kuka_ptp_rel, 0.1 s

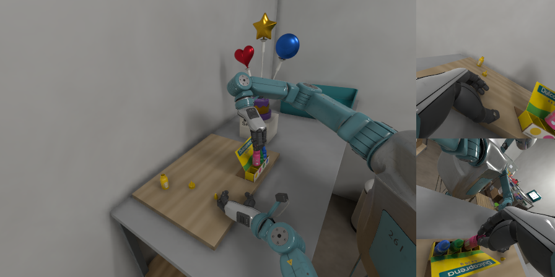R joints 140 82 -108 96 137 -102 -77, 396 -390 146, -2 3 -100, -22 97 3, 1, tips 14 39 125, 24 55 126, 6 55 125. L joints 78 0 -86 92 7 -35 137, 489 -265 46, -13 -94 -33, -99 14 0, 52, tips 15 -13 124, 21 -80 126, 4 -80 126. Torso joints 175. Base. Camera 575 215 555, -2 -86 -51, -100 6 -7

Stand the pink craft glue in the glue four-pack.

R: PTP_REL {A1 0.12, A2 0.26, A3 0.12, A4 0.86, A5 -0.96, A6 0.30, A7 0.10}
R: GRIP(0.0)
L: GRIP(51.7)
